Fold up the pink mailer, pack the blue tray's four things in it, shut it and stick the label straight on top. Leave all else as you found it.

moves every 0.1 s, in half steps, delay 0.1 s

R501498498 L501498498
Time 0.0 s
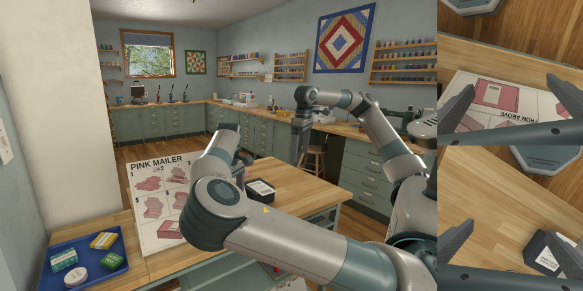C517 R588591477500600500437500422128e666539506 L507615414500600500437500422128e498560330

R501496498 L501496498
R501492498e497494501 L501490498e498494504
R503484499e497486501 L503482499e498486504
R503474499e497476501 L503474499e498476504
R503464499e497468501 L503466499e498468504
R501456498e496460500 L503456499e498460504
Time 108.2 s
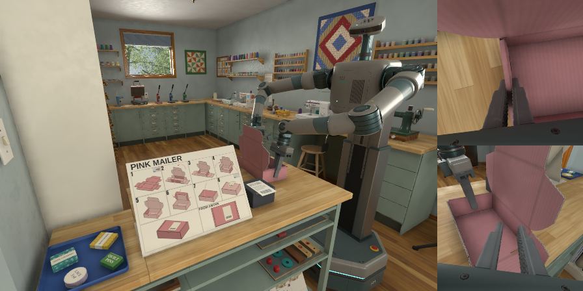C517 R554608572479539410403503524026e593533698 L572633515480598492463500593008e641547459

R538496477
R531498477499502502500
R528498478
R535494479496500498500e526548506
R536492477e501516494
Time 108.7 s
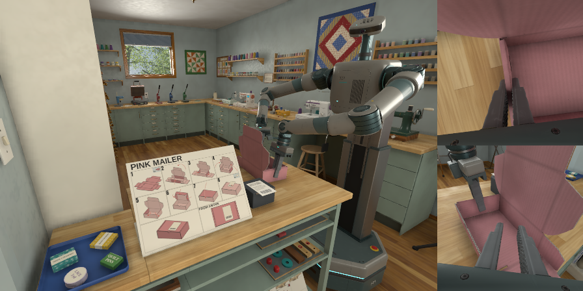C517 R560608568478538410403503525026e600544700 L572633515480598492463500593008e641547459

R529496481497502501500e480488486
R527498482e470478479
R524502483502504501500e471478481
R537502471501506498500e470490474
R557504452499510497500e462502459
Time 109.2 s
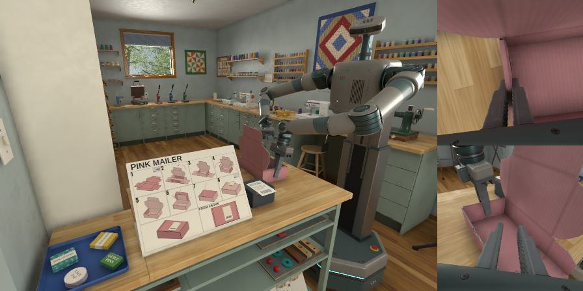C517 R566608564477537410404503526026e595541697 L572633515480598492463500593008e641547459

R577508433498516495500e452518439
R592514418500522496500
R596520409504526496500
R597530403509530500500
R592540403513532502500
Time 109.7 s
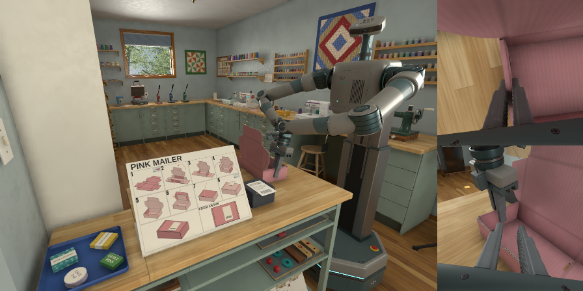C517 R582610548465537414409506540026e585549680 L572633515480598492463500593008e641547459

R584554407515530505500
R570564416513526504500
R548568434e512592381
R530562452e515562420
R515542474
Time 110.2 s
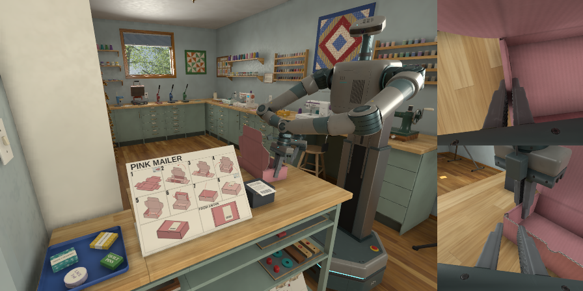C517 R595623532451542424416500554026e585571653 L572633515480598492463500593008e641547459

hold
hold
hold
R501500498
R501500498500500500475
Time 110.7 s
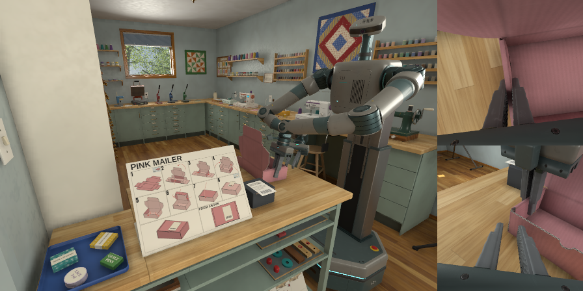C517 R596626531451542424416500554026e586573650 L572633515480598492463500593008e641547459

R500500491
R497504479501502503500
R493506470
R487506467
R485504472
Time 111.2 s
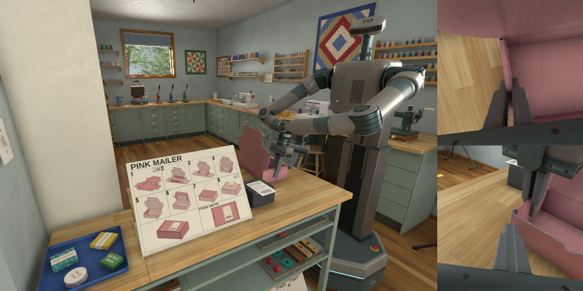C517 R595627527450542424417499555000e586574646 L572633515480598492463500593008e641547459

R480502481
R481500488
R480498490
R479498492
R476498490
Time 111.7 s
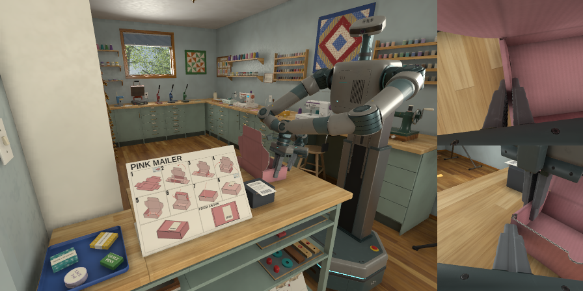C517 R592627524450542424416500555000e585573645 L571633514480598492462500593008e641546459

R478498491
hold
hold
L512500508
R490498497
R499498502
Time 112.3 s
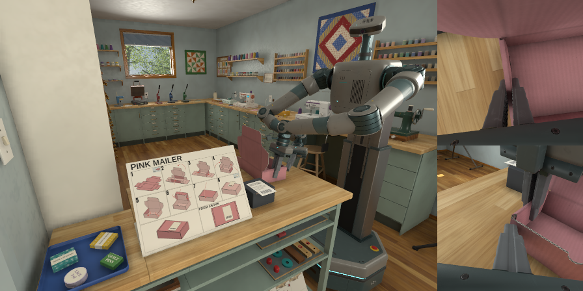C517 R591627524451542424416500554000e584573645 L571633514480598492462500593008e641546459

R508490506
R515480510
R508454502496496503500
R495426488493486505500e471452514
R473422473489482508500e463440513
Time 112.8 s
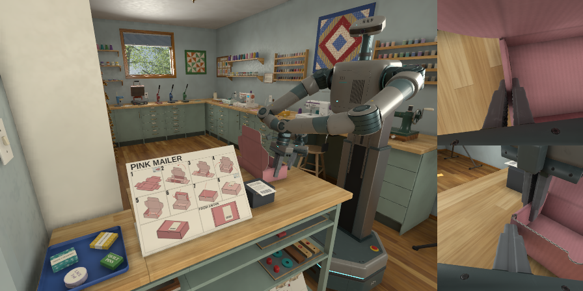C517 R592623525452542423415500553000e583571646 L572631515482598493463500593009e640546459

R451444465
R447480467
R452496474
R462506481
R469512487 L522514515501500498500
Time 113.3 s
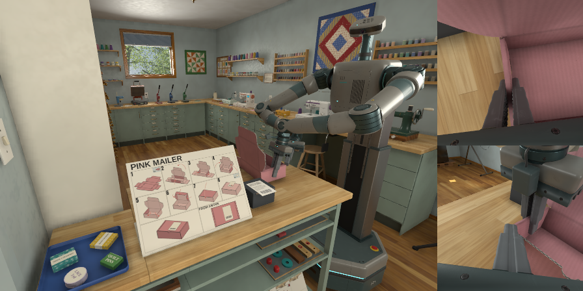C517 R588618521458540418411501546000e580565647 L569631513479597491463500593008e641546459

R470514488
R470516488497504505500
R470514488
R472512489
hold
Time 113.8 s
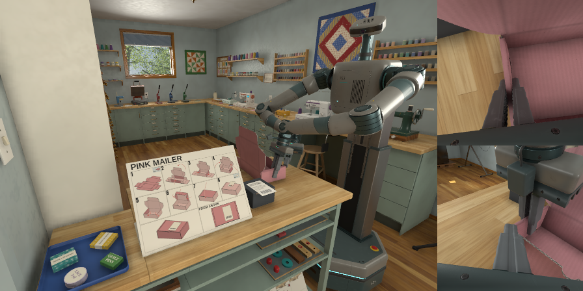C517 R587620521458538418411501546000e580566647 L570633513478597491463500593009e641546459

hold
hold
L521504517504500493507
L522506518
L521510517
L516514512502500496507
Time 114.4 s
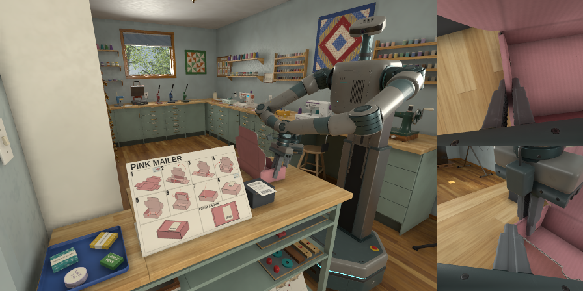C517 R586621520457538418412500547000e580566647 L571633513479597491463500593009e641547459

L514518512
L513522511
L509522509
L507522508e498508508
hold
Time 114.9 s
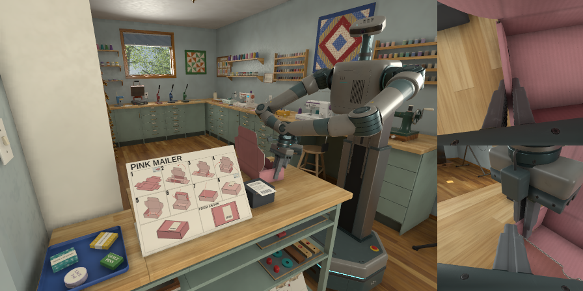C517 R585621520456538419412500548000e580566646 L572635514480597491463501593009e641548460

L508514506
hold
hold
hold
hold
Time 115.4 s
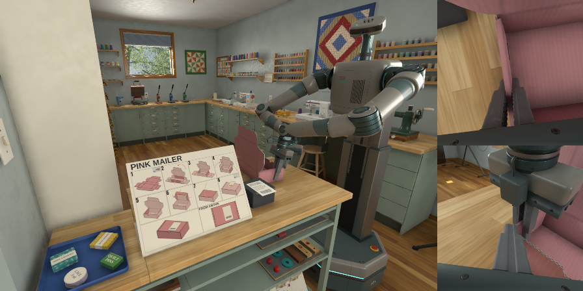C517 R585621520456538419412500548000e580566646 L572636514480598492463500593009e641548460

hold
hold
L506502505
L506498505
L506496505
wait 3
R507486512 L506498505502500501490
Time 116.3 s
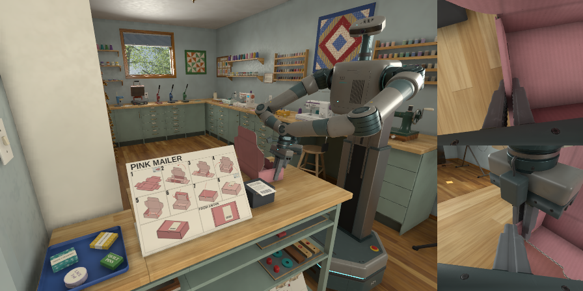C517 R585621520456538419412500548000e580566646 L572636514481598492463500593009e641548460

R514474529500498500500
R517462560497484496500
R518462589496470494500 L505498503
R512464615497456487500 L513496506
R515470632497446483500e528386674 L526498511
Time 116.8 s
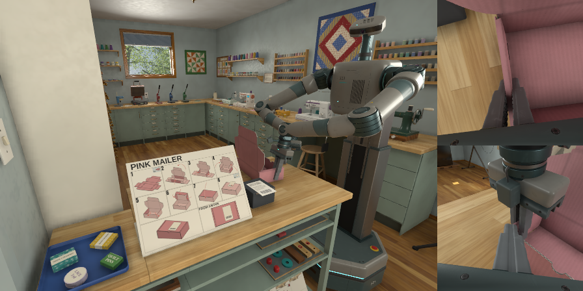C517 R587615529464538414408502539000e580557663 L572636515480598492463500593008e641548459

R521482648508444475500 L543498517
R527494658517446470500 L556498521
R521502644525458468500 L555496520
R512504620530470466500 L543496517
R502506599534480468500e491394522 L531498513
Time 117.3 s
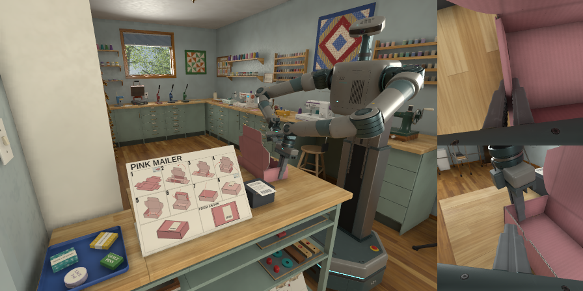C517 R589613558502547412402517507000e587534690 L581636519480598492463500593008e643550457

R493508586536490467500e481398502 L521500508
R485512580542500465500e476404486
R481514575545508462500e473410478
R478520572551518460500e467416464
R475526568555530460500e464418451
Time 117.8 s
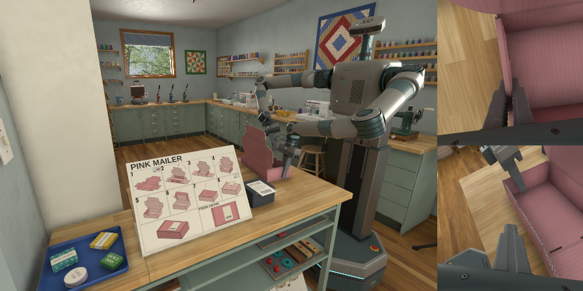C517 R587615574518565426408539511000e583515689 L584636520480598492463500593008e644550457

R474530561557540461500e464428447
R477532556555546465500e468442451
R481534548551552469500e475466456
R481534542545558471500e478478463 L503496499
R484534537542562474500e483492471
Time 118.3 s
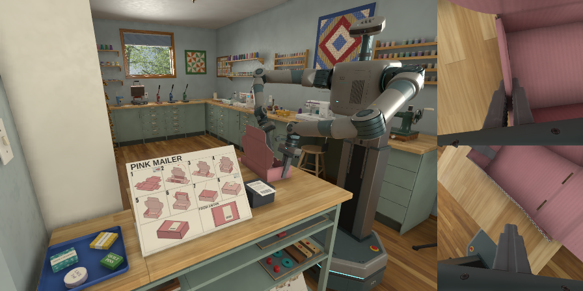C517 R582621586520583448429549551000e578505680 L584636520480598492463500593008e644550457

R487534531538562477500e487510480
R490530524531556482500e494524490 L503498499
R494522517524544487500e496522498
R496514512515530492500e498518499
R499506506e499514497
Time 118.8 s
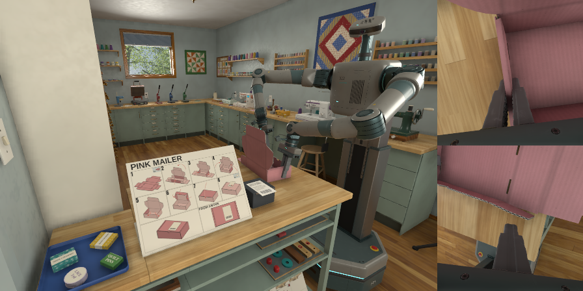C517 R580627591515591462461541582000e577508679 L584636520481598492463500593008e644550457

Le496498503
hold
R503496499502502501500
hold
hold
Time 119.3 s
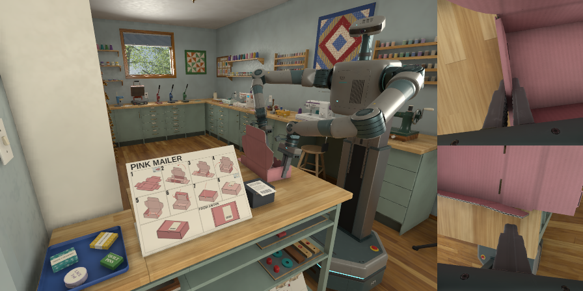C517 R579628592514592463466539585000e577508678 L584636520481598492463500593008e644549457

R503498499500500500500
hold
hold
hold
R510518494502500501500e496528496
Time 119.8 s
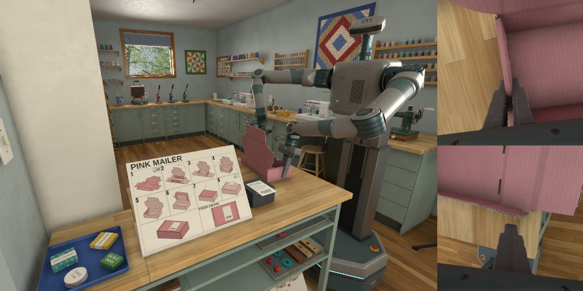C517 R579628592514592463466539585000e577508678 L584636520481598492463500593008e644549457

R512536490e495548493 Le500502500
R491540491498500499500e503560504
R461530492490502497500e514564518
R440516486487502496500e515562519
R431506477485502495500e513564511
